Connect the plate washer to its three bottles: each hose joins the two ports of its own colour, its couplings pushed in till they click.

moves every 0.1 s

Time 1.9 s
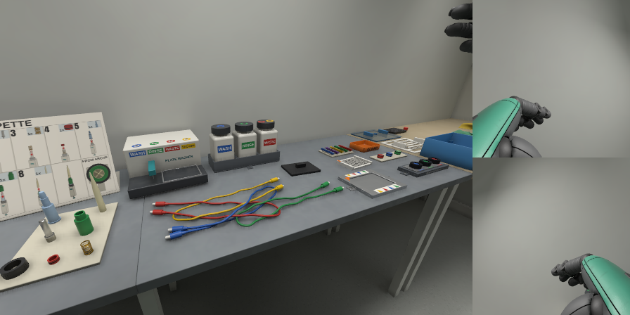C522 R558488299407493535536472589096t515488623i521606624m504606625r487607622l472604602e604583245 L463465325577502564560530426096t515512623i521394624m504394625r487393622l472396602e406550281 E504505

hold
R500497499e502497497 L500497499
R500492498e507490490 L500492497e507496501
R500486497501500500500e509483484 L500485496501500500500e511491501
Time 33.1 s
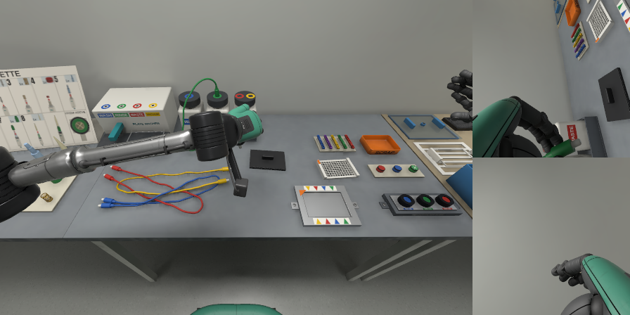C546 R614551338414492550550472582096t515488623i521606624m504606625r487607622l472604602e592596237 L502584347474572564412509454008t515466624i523442626m507443625r490457556l478458551e410558289 E500543

B500502500
B501509500
B502518500
B503529499
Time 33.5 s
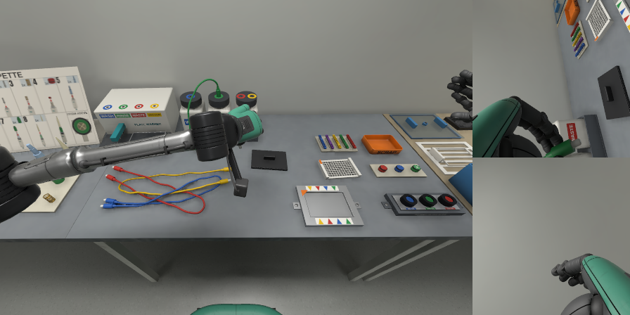C546 R613552338414492550550472582096t515488623i521606624m504606625r487607622l472604602e591596237 L501584347473572564412509454008t515466624i523442626m507443625r490457556l478458551e408558289 E500543

B504538499
B505547500
B506553500
B506559499
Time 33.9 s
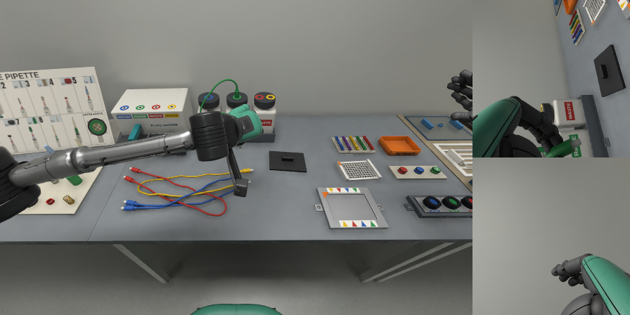C546 R613551338414492550550472582096t515488623i521606624m504606625r487607622l472604602e592596237 L502584347474572564412509453008t515466624i523442626m507443625r490457556l478458551e409558289 E500543

B506563499
B507566499
B507567499
B507568499
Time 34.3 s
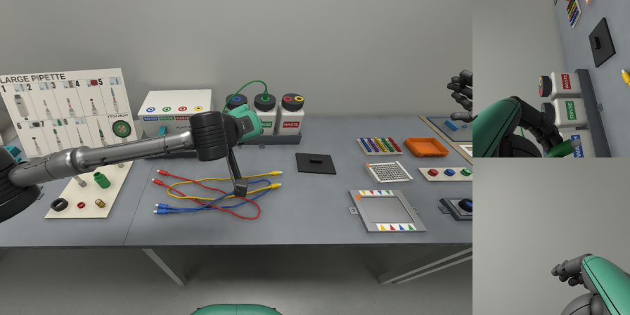C546 R614551338414492550550472582096t515488623i521606624m504606625r487607622l472604602e592596237 L502584347474572564412509454008t515466624i523442626m507443625r490457556l478458551e410558289 E500543

B507566500
B507563499
B506558499
B505552499
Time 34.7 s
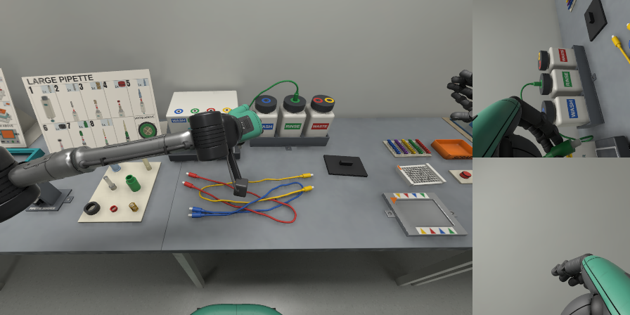C546 R614551338414493550550472582096t515488623i521606624m504606625r487607622l472604602e593596236 L502584346474572564412509454008t515466624i523442626m507443625r490457556l478458551e410558289 E500543

B505545500
B504537500
B503528500
B502518500
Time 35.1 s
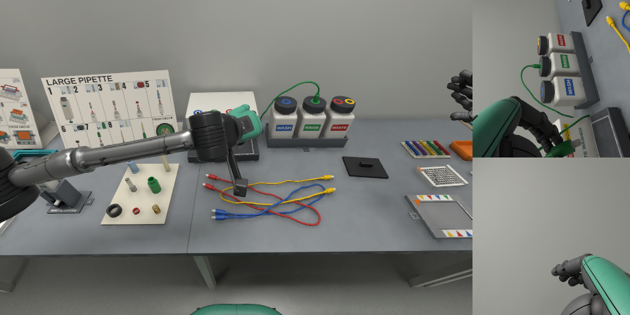C546 R614551338414493550550472582096t515488623i521606624m504606625r487607622l472604602e593596236 L502584346474572564412509454008t515466624i523442626m507443625r490457556l478458551e411558289 E500543

hold
hold
hold
hold
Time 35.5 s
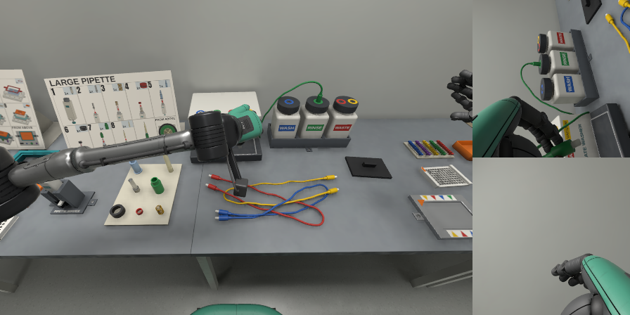C546 R613551338414492550550472582096t515488623i521606624m504606625r487607622l472604602e592596237 L502584347474572564412509454008t515466624i523442626m507443625r490457556l478458551e409558289 E500543

hold
hold
L495500507503501502500
L492499515507502504500
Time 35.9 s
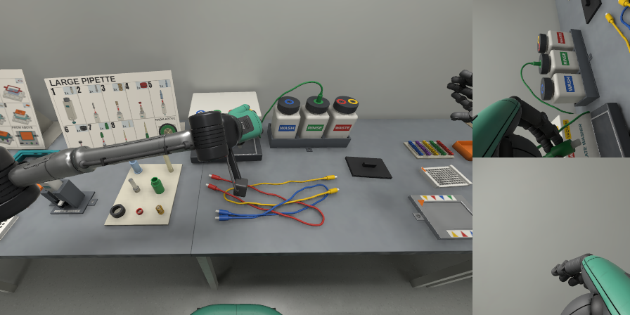C546 R614551338414493550550472582096t515488623i521606624m504606625r487607622l472604602e593596237 L501584348473571565412509454008t515466624i523442626m507443625r490457556l478458551e410558289 E500543

L487499524512503507500
L482500531515504509500
L478501537518504510500t502480493m499508496
L477500540519505510500t502478492i498512496m499510496
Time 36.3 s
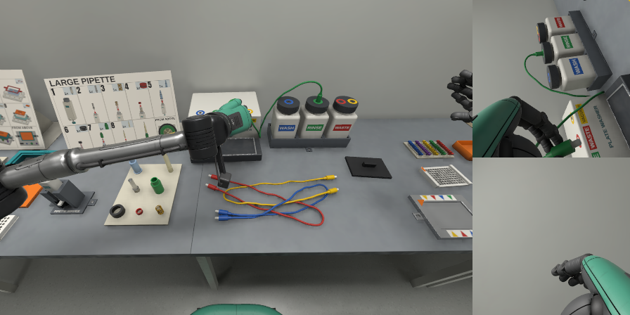C546 R614551338414492550550472582096t515488623i521606624m504606625r487607622l472604602e592596237 L494584361470553579409507460008t515466624i523442626m506443625r490457556l478458551e406557287 E500543

L478499544518505510500t503475491i498514495m499511495e494498497
L480497548517504510500t503474490e499497500
L482495551516504509500m499512494e505499504
L485493552514504507500i497514495e509500506
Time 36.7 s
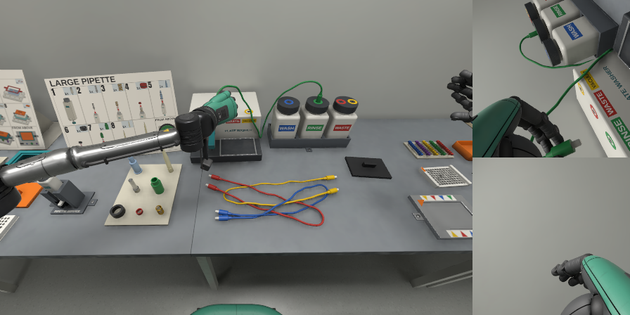C546 R614551338414492550550472582096t515488623i521606624m504606625r487607622l472604602e592596237 L486582381469527591406503467008t515465625i524442626m506443625r490457556l478458551e405556287 E500543

L488493548510503506500
L492492543508502504500
L496494532505501502500
L498496521503501501500
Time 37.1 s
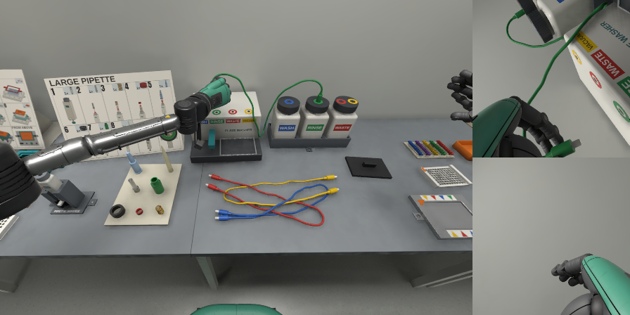C546 R614551338414492550550472582096t515488623i521606624m504606625r487607622l472604602e592596236 L482579399471514595404500470008t515465625i524442626m506443625r490457556l478458551e411557290 E500543

L499496510
L500498503
hold
hold
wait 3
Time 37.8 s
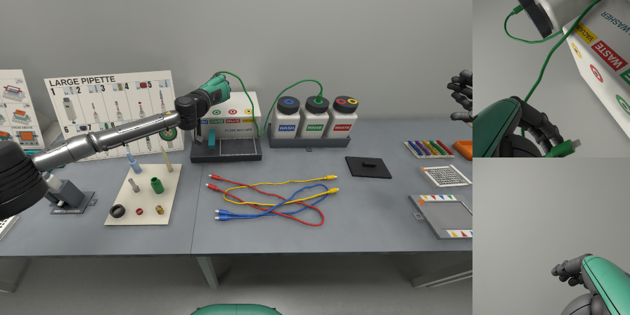C546 R614551338414492550550472582096t515488623i521606624m504606625r487607622l472604602e592596237 L482578402471513595404501471008t515465625i524442626m506443625r490457556l478458551e413557291 E500543

L500499500
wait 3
L502509499501500498500
L503518498503500496500
L504528498503500494500
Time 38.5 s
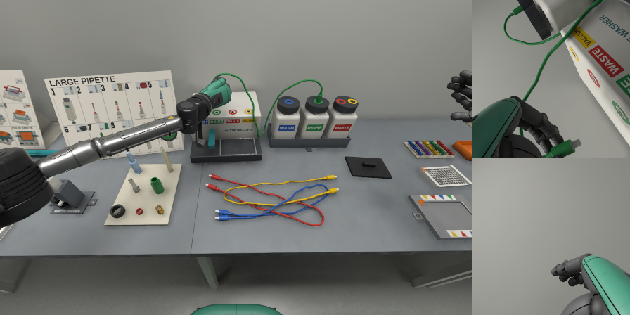C546 R614551338414492550550472582096t515488623i521606624m504606625r487607622l472604602e592596237 L483581402472512595404504471008t515465625i524442626m506443625r490457556l478458551e414561290 E500543

L503530499503500494500
L502527499
L501519499e507512496
L500509499e503503499
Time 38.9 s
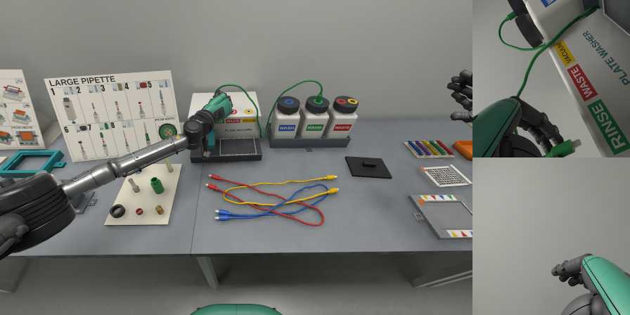C546 R614551338414492550550472582096t515488623i521606624m504606625r487607622l472604602e592596237 L484591401472511595405510471008t515465625i524442626m506443625r490457556l478458551e418571287 E500543

hold
L500499500
hold
L500500500
L500504500500500499500
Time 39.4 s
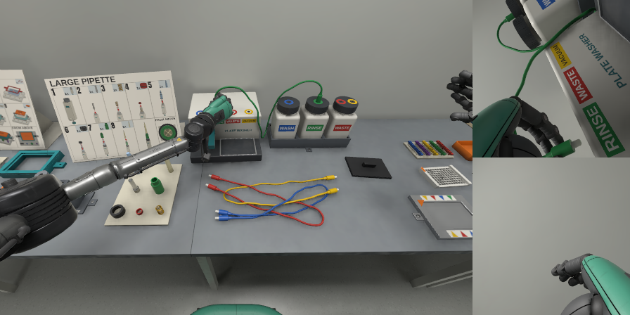C546 R614551338414492550550472582096t515488623i521606624m504606625r487607622l472604602e592596237 L484593401472511595405510471008t515465625i524442626m506443625r490457556l478458551e418571287 E500543

L500508501
L500510500
L500510500
L499509500
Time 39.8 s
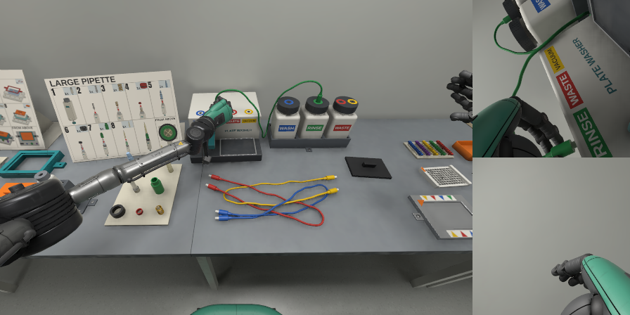C546 R614551338414492550550472582096t515488623i521606624m504606625r487607622l472604602e592596237 L484596402472511596405510471008t514465625i524442626m506443625r490457556l478458551e420573286 E500543

L498510499
L498510499
hold
hold
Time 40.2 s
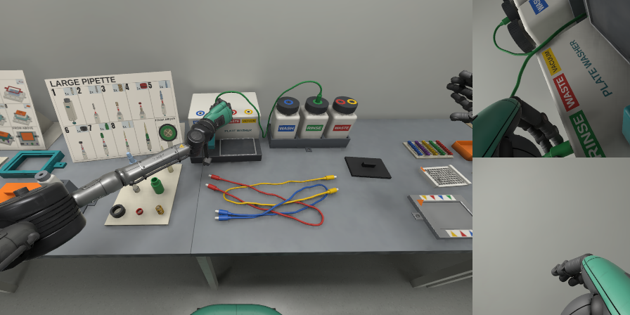C546 R614551339414492550550472582096t515488623i521606624m504606625r487607622l472604602e592596237 L484598402473510596405511471008t513465624i523442626m505443625r490457556l478458551e421575286 E500543

hold
L496511501t507461480i496522490m500519490r500500501l501500501
L495516501t511447462i494531483m499527482
L494519501t512446460i494532482m500528481
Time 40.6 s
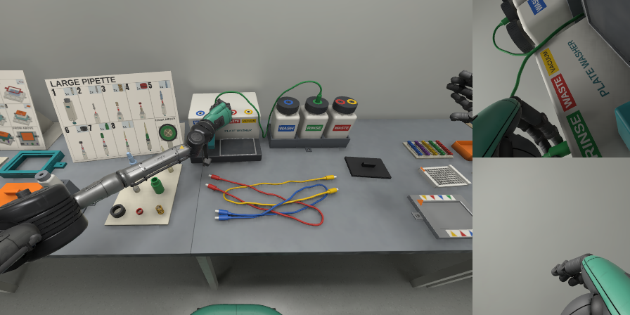C546 R613551339414492550550472582096t515488623i521606624m504606625r487607622l472604602e592596237 L483599402473509596405511472006t512464624i523442626m505443625r490457556l478458551e421575286 E500543

L493522501m500528481
L494519501r500500499
Li493533482m499529481l500500499
L494519501
hold
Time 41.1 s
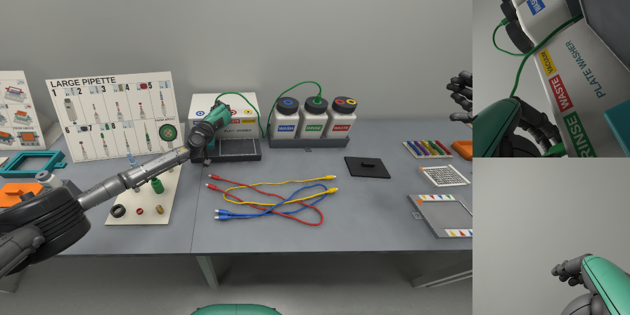C546 R613551339414492550550472582096t515488623i521606624m504606625r487607622l472604602e592597238 L483600403473509596405512472006t512463624i524442626m505443626r490457556l478458551e422577286 E500543

Lt512447460m499530480
L494518501t512447462i493532482
L496513501t509457475i495525488m500522487r500501502l500501501
L498508501t505484494i498507496m500506496r500502507l501501503
L500503501t503506500i500495499m501494499r500502506l501502507
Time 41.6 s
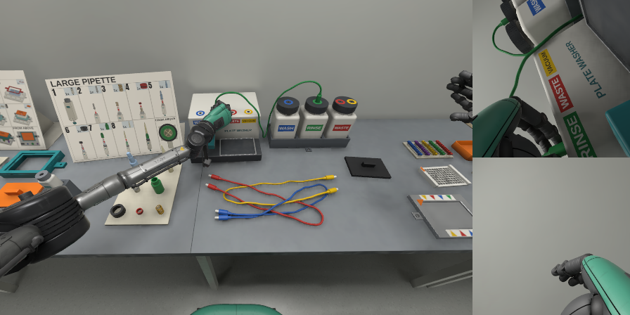C546 R613551339414492550550472582096t515488623i521606624m504606625r487607622l472604602e592596237 L483600402473510596405512472007t512463624i523441626m504442626r490459558l478459552e422576285 E500543

L501499501t503509501i501493499m502492500l501501505
L502499500t503510501i501494499m501492500r500500502
Lt501506501m501496500r500500502l500500502
Lt500501500i500499500m501500500r500500502
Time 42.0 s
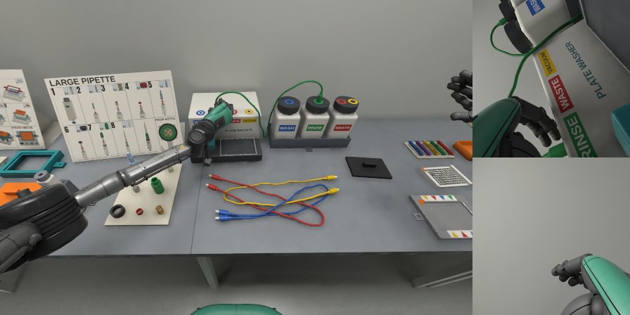C546 R614551338414492550550472582096t515488623i521606624m504606625r487607622l472604602e592596236 L484599402472511595405511471025t516473625i524434625m506433625r490459563l479460557e422575285 E500543

Li500501501m500501500r500500502l500500502
L500499498m500501500r500500502
L503498489i500501500
L504496476500500499500
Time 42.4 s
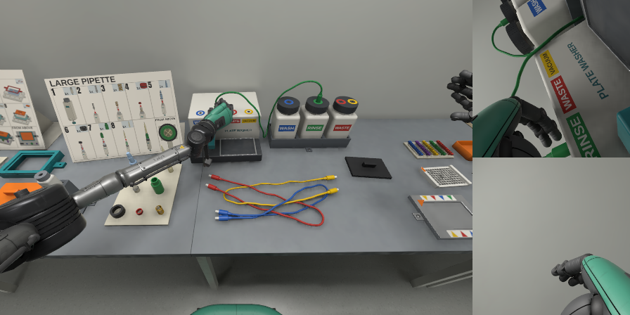C546 R614551338414492550550472582096t515488623i521606624m504606625r487607622l472604602e592596237 L484599400472511595405510471023t515472624i524435626m506434625r490459566l478460559e420575284 E500543

L495492463500499495500e471501485
L482488456500497491500e462501477
L469485454500495486500e458501469
L460483456500494483500
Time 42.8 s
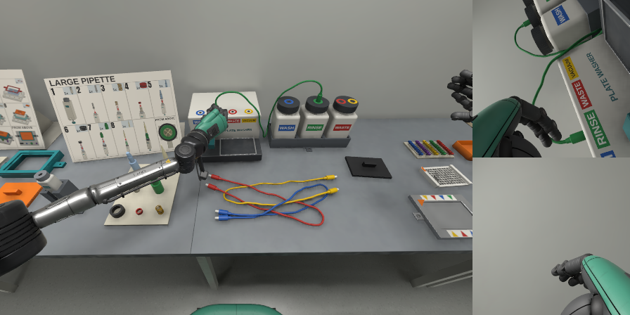C546 R614551338414492550550472582096t515488623i521606624m504606625r487607622l472604602e592596237 L478594383471515594408522468023t515472624i524435625m507434625r490459566l478460559e406575275 E500543

L454484459499494481500
L450485464499493479500
L446487469500493478500
L444488474500492477500e467480463
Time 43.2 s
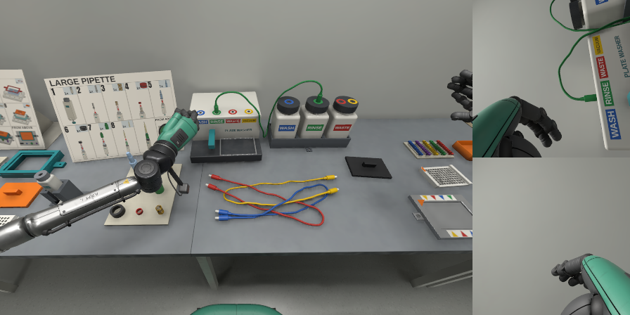C546 R614551338414492550550472582096t515488623i521606624m504606625r487607622l472604602e592596237 L458589367468526591421546459023t515472624i524435625m507434625r490459566l478460559e389572259 E500543

L443489477500492476500e470474467
L443490479500492476500e473469468
L443490480499492476500
L443489480499492476500
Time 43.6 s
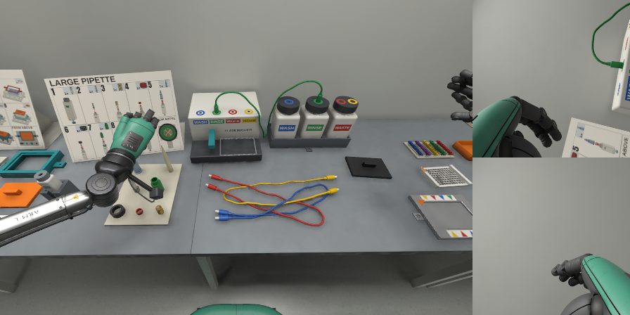C546 R614551338414492550550472582096t515488623i521606624m504606625r487607622l472604602e592596237 L437586359469537588442566452023t515472624i524435625m507434625r490459566l478460559e378559245 E500543

L443490479499492476500
L442490479500492476500
L442490479499492476500
L443491480499492476500
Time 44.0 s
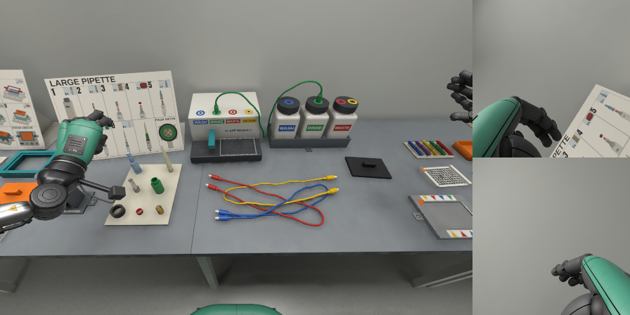C546 R614551338414492550550472582096t515488623i521606624m504606625r487607622l472604602e592596237 L411582349475549583478581446023t515472624i524435625m507434625r490459566l478460559e372537235 E500543

L445491481499492478500
L450492482499493480500
L461493486500494484500
L473495491500496489500
